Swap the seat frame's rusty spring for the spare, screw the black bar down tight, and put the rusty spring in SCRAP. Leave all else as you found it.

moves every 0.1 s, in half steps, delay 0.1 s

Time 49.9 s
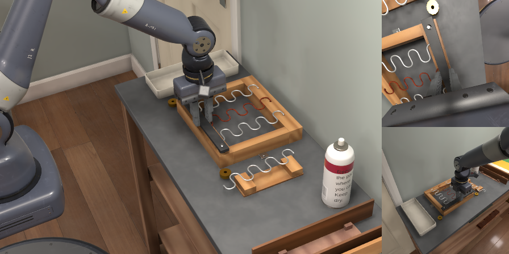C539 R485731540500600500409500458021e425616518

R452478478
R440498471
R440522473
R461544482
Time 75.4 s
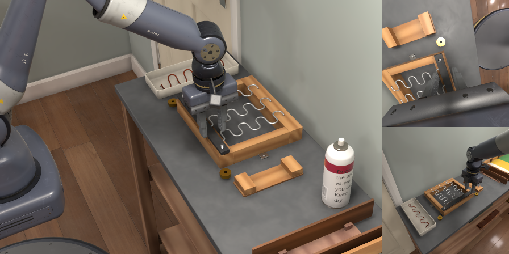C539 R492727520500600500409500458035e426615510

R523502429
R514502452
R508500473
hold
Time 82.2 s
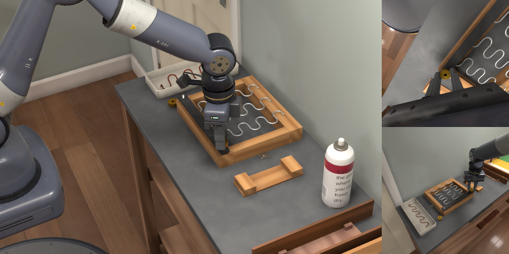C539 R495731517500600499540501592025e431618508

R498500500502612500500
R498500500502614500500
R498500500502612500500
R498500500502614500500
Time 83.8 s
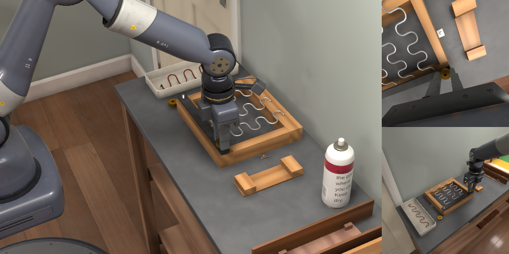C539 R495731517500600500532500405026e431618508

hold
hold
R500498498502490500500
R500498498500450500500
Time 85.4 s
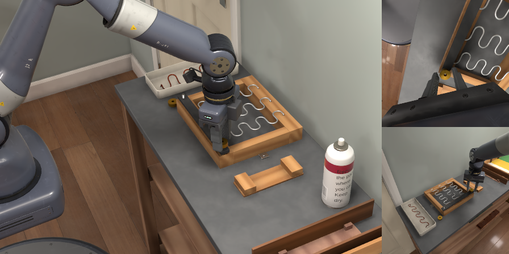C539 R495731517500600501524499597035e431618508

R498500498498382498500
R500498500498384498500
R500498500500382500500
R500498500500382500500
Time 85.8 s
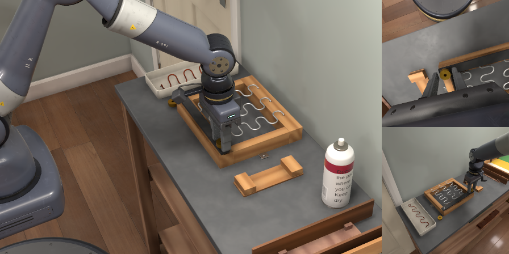C539 R495731517500600500449500586035e431618508

R498500498500382500500
R498500498500380498500
R500500498500382498500
R500498500498382498500
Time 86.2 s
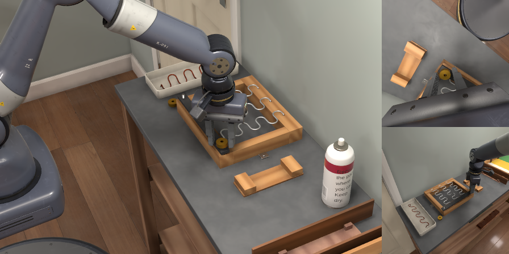C539 R495731517500600501400500503035e431618508

R500498500498382498500
R498498500500382500500
R498498498500382500500
R498500498500380498500
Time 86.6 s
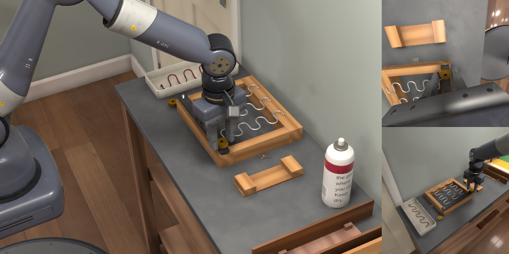C539 R495731517500600500434500425035e431618508

R500500500500390498478
R500498500500432500500
R500498500500474500500
hold
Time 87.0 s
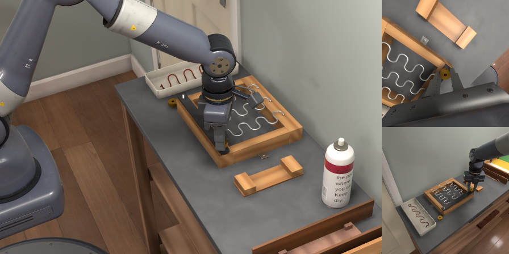C539 R495731517500600500481500402025e431618508

R498498500500508500500
R498498500500550500500
R498498500500594500500
R498498500500616500500
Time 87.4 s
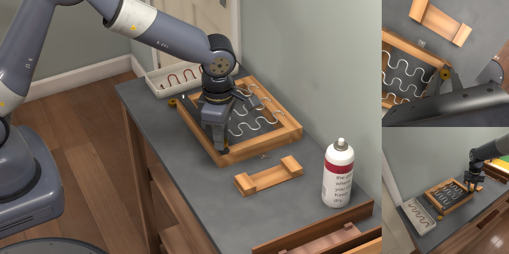C539 R495731517500600500457500409025e431618508

R498498500502618500500
R498498500502616500500
R498498500502618502500
R498498500502620502500
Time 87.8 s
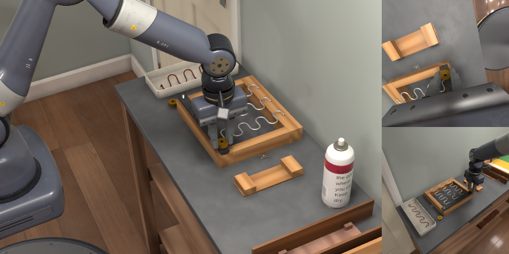C539 R495731517500600500401500485025e431618508

R498498500502620500500
R498498500500618500500
R498498500502618502500
R498498500502618502500
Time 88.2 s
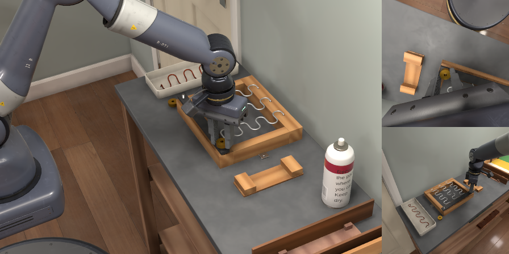C539 R495731517500600500419500559025e431618508

R498498500502620502500
R498498500502620502500
R498498500502618502500
R498498500502618502500
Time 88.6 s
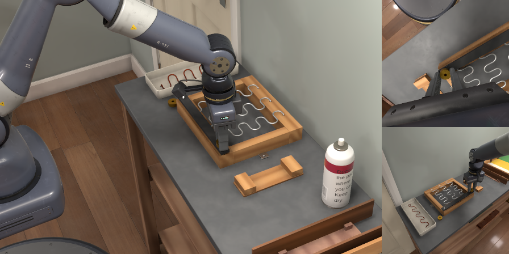C539 R496731517500600499506501600025e431618508

R498498500502618500500
R498498500502620500500
R498498500502620500500
R498498500502618500500
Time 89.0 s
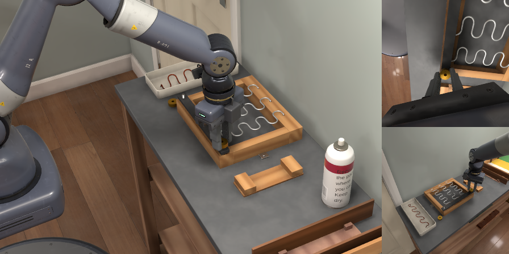C539 R495731517500600499582501558025e431618508

R498498500502616500500
R498498500502618500500
R498498500502618500500
R498498500502618500500
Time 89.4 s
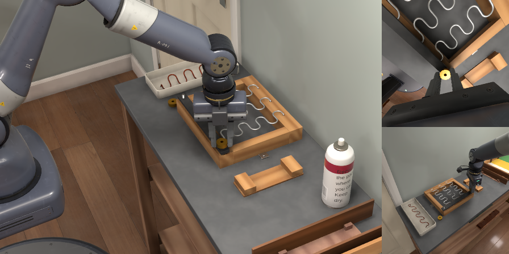C539 R495731517499600499597500474025e431618508

R498498500502620500500
R498498500502618500500
R498498500502610500500
R498498500502568500500
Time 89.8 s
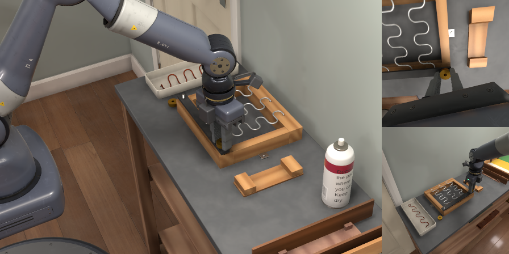C539 R495731517500600500551500414025e431618508

R498498500502526500500
hold
hold
R498498500500500500510
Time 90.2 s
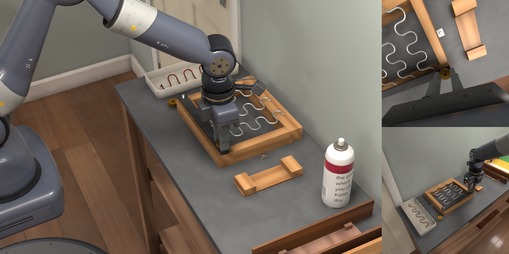C539 R495731517500600500532500405025e431618508

hold
hold
hold
R500500500502490500500
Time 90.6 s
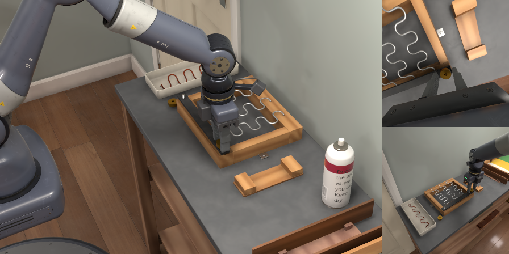C539 R495731517500600500532500405035e431618508

R500500500500450500500
R500498498500406500500
R500498498500386498500
R498498498500384498500
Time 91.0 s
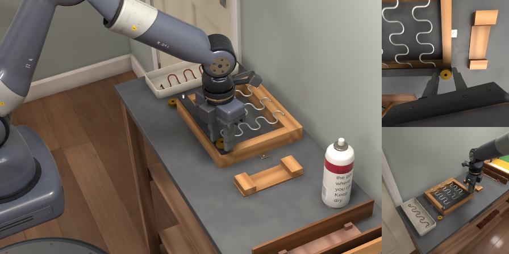C539 R495731517500600500579500438035e431618508

R498500500500380500500
R500500500500382500500
R500498498500384498500
R498498498500382498500
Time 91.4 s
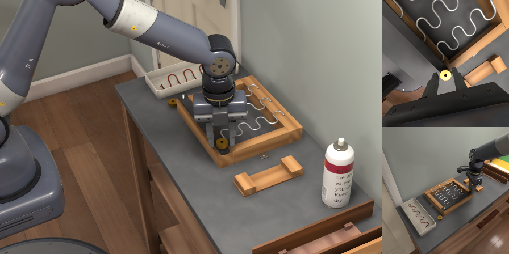C539 R495731517500600500597500523035e431618508

R498498500500382500500
R500500500498382500500
R500500500500382498500
R498498500500382498500
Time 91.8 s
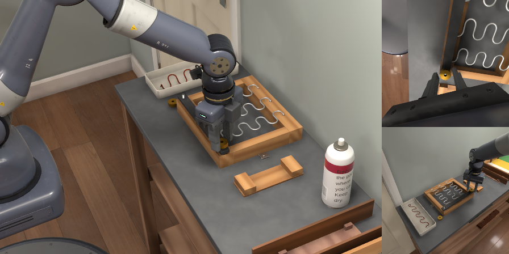C539 R495731517500600500544500590035e431618508

R500498498500382500500
R500498498498382500500
R500500498500380500500
R498498500500382498500
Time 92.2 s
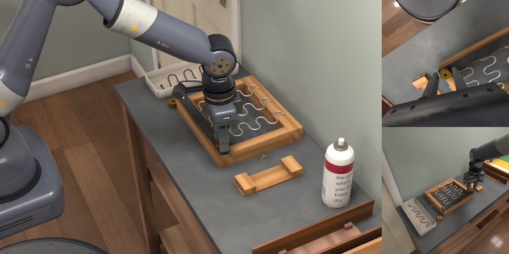C539 R495731517500600500458500591035e431618508

R498500500500382498500
R498498500500380498500
R500498498500380500500
R500498498498382500500
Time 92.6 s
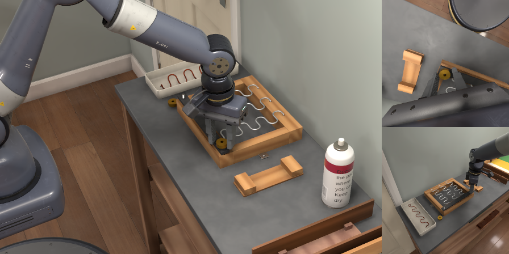C539 R495731517500600501403500526035e431618508

R500500498498380498500
R498500500500382498500
R498498500500384500500
R500498500500384500500
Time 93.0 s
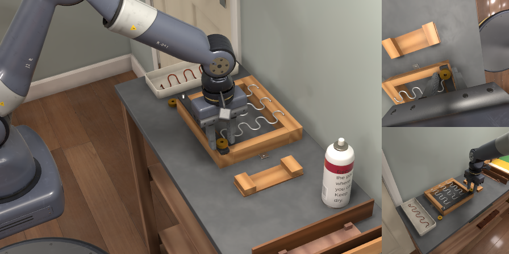C539 R495731517500600500419500442035e431618508

R500500500500380498500
R498500498500388498478
R498498498500430500500
R500498498500476500500
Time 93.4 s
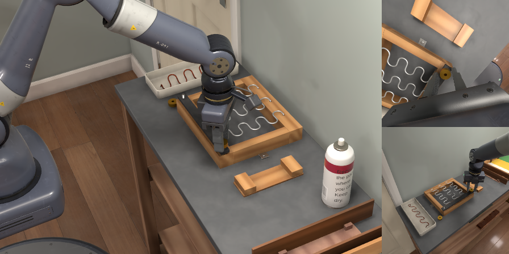C539 R495731517500600500477500403029e431618508

R500498500
R500498500500506500500
R500498500500530500500
R500498500500558500500
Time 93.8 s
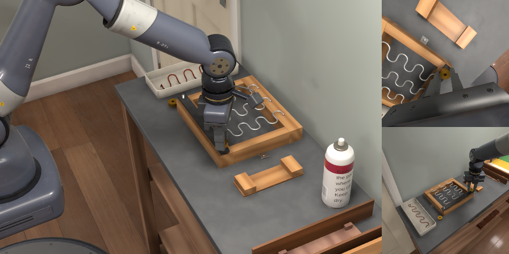C539 R495731517500600500477500403025e431618508

R500498500500572500500
R500498500500572500500
R500498500500572500500
R500498500500572500500
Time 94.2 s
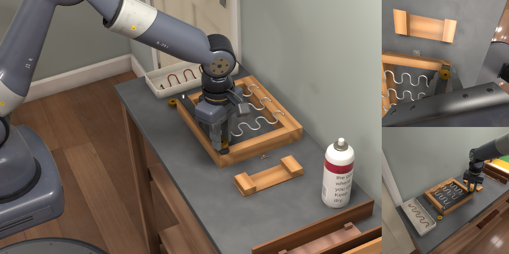C539 R495731517500600500427500432025e431618508

R500498498500574500500
R500498498500574500500
R500498498500574500500
R500498498502572500500
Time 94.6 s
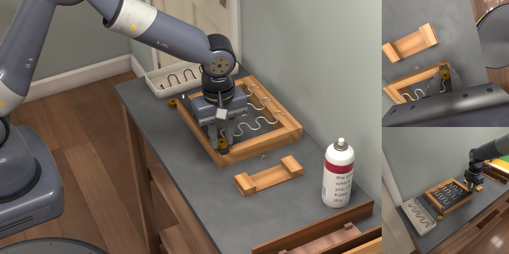C539 R495731517500600500402500480025e431618508

R498498498502572500500
R498498498500572502500
R498498498500574502500
R498498498500574500500
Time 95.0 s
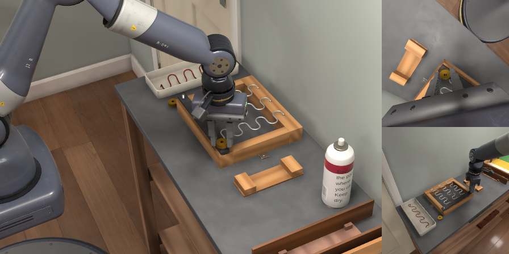C539 R495731517500600500404500527025e431618508

R498498498500574502500
R498498498500572502500
R498498498502572500500
R498498498502572500500
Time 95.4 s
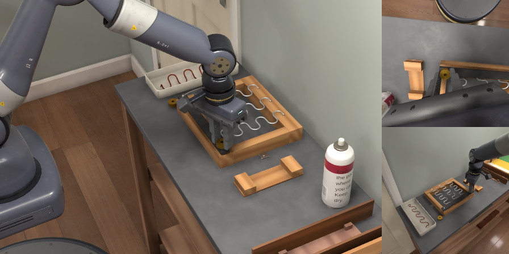C539 R496731517501600500437500578025e431618508

R496498499500574502500
R496498499500574502500
R496498499502572502500
R496498499502574502500
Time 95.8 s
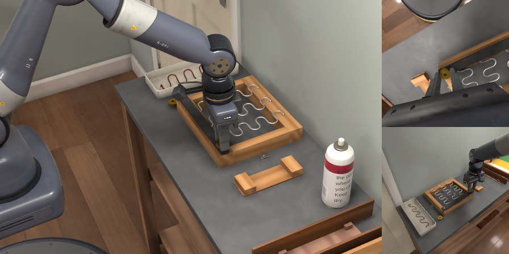C539 R496731517501600500487501599025e431618508

R496498501502574502500
R496498501502572502500
R496498501502572502500
R496498501502572502500
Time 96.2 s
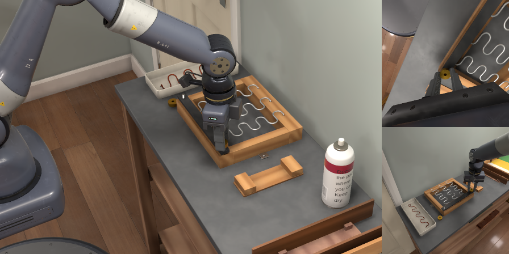C539 R496731517500600499535500594025e431618508

R496498501502574502500
R496498501502574500500
R496498501502572500500
R496498501502574500500
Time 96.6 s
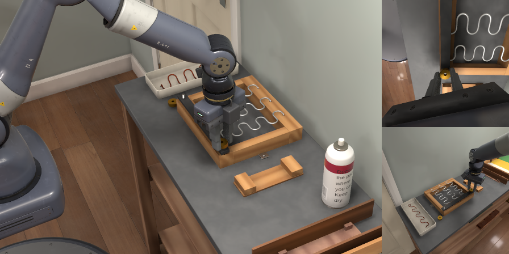C539 R496731516500600499582500557025e431618508

R497498503502574500500
R497498503502574500500
R498498502502572500500
R498498502502572500500
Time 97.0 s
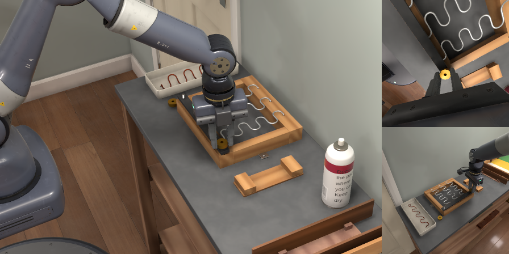C539 R495731516500600499599500511025e431618508

R498498502502572500500
R498498502502572500500
R498498502502574500500
R498498502502574500500
